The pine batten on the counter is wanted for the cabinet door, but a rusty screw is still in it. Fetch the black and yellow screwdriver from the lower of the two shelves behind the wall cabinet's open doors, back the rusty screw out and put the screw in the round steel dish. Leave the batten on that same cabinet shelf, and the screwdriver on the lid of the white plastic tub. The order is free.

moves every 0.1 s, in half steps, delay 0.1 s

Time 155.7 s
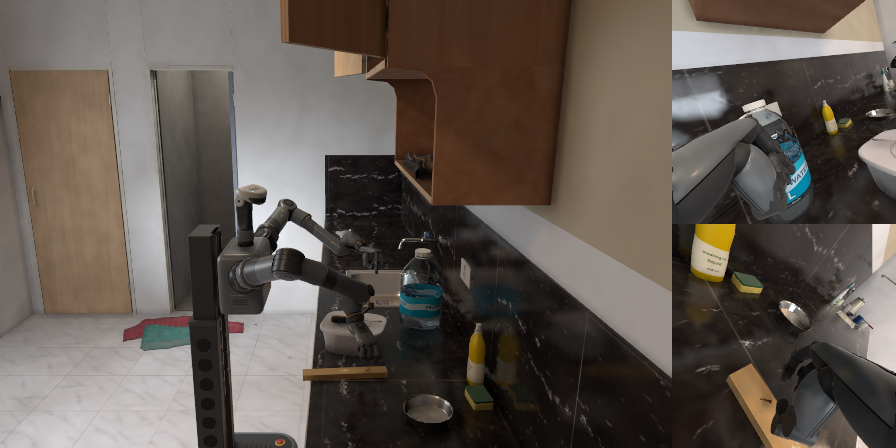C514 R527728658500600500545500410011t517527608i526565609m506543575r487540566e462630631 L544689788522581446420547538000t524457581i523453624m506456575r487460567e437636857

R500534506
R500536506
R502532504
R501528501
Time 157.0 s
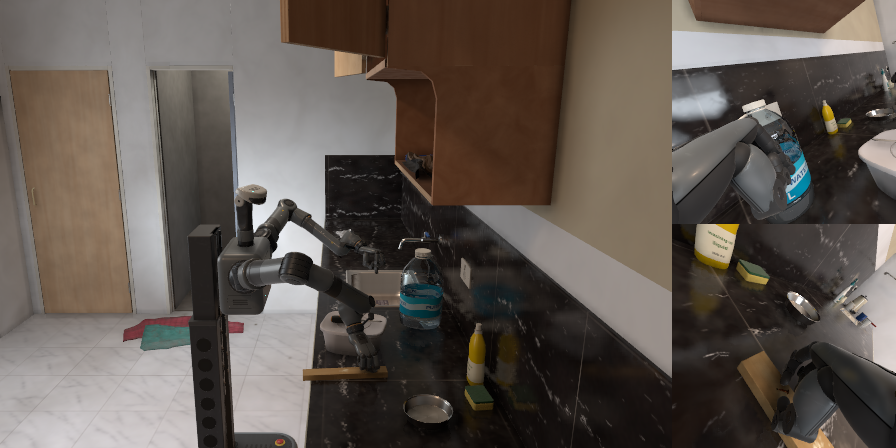C514 R527739660500600500545500410004t517532608i525561609m506543574r487540566e468634634 L544689788522581446420547538000t524457581i523453624m506456575r487460567e437636857

Ri500495500
Rt500502500i500495500
Rt500504500i500495500
Rt500504500i500495500
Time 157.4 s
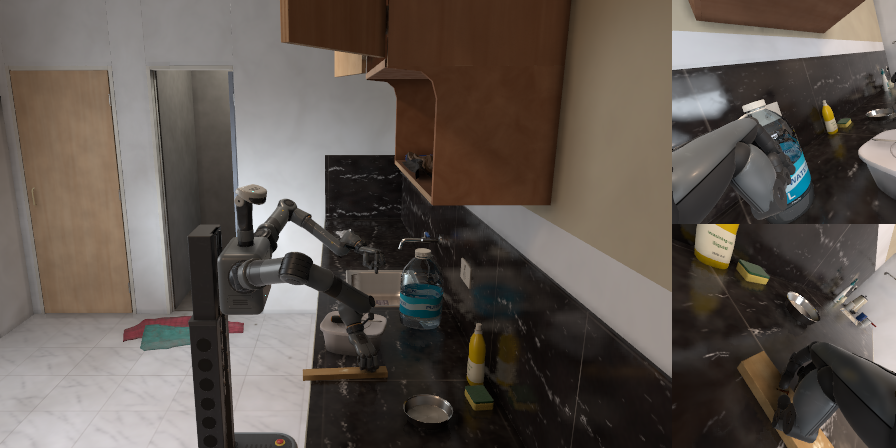C514 R527739660500600500545500410000t517533608i525556609m506543574r487540566e468634634 L544689788522581446420547538000t524457581i523453624m506456575r487460567e437636857

Rt500505500
Rt500504500
Rt500504500i500499500
Rt500500499i500499499
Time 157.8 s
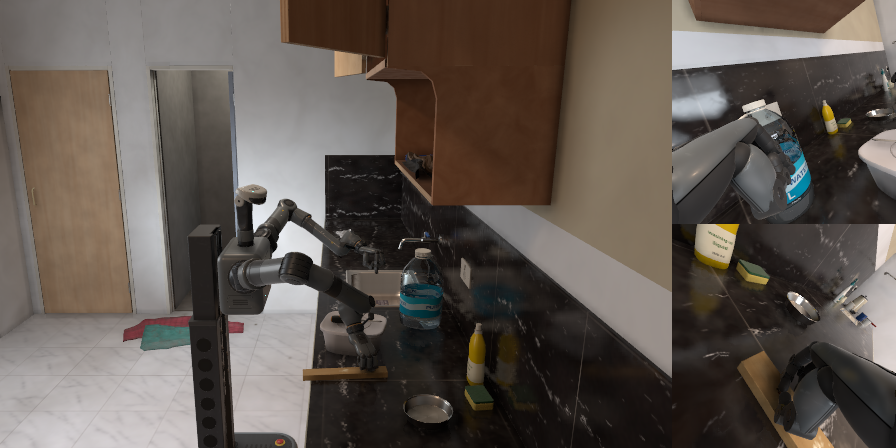C514 R527739660500600500545500410000t517538608i524551609m506543574r487540566e468634634 L544689788522581446420547538000t524457581i523453624m506456575r487460567e437636857

R499494499t501502498i500496498m500500499r500500499
R499488499t501503497i500495497m500500497r500500497
R500484500
R500482500m500500497r500500497
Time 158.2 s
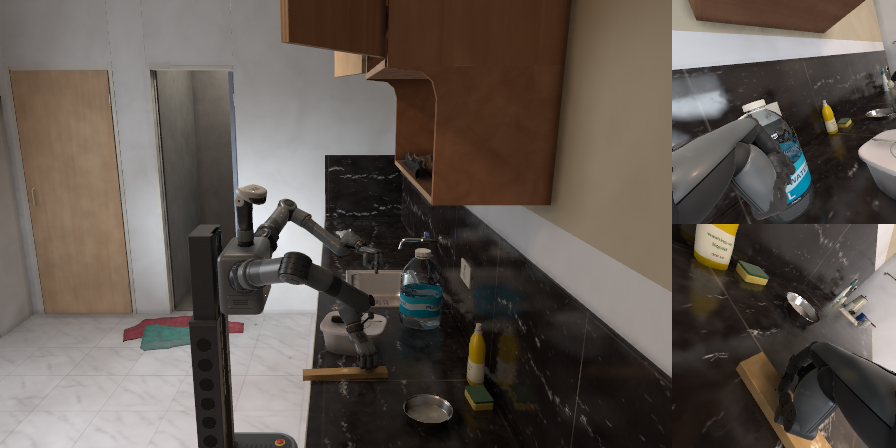C514 R527738659500600500545500410000t517537608i524551609m506543573r487540565e467634633 L544689788522581446420547538000t524457581i523453624m506456575r487460567e437636857

R500480500m500500497r500500497
R500480500m500500497
R500478500m500500497r500500497
R500474500
